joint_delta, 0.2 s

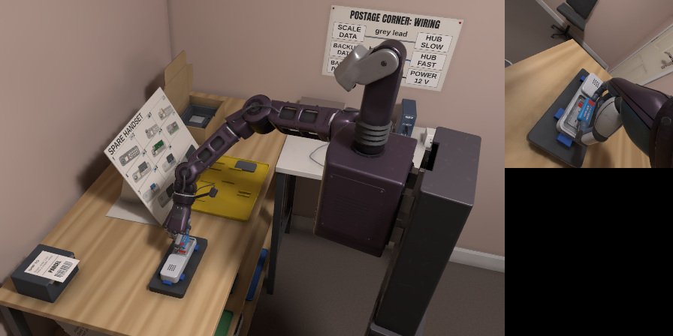R joints 84 13 -127 67 -31 36 96, 493 32 60, -1 -1 -100, -18 98 -1, 26, tips 13 14 91, 13 66 92, 5 38 53, -8 35 47, -18 35 43. Torso joints 713. Base. Camera -39 758 1003, 33 -73 -60, -90 -43 4

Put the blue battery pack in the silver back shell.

R484491506470505519491485t500509498i501491498m500500500r500500500l500500500
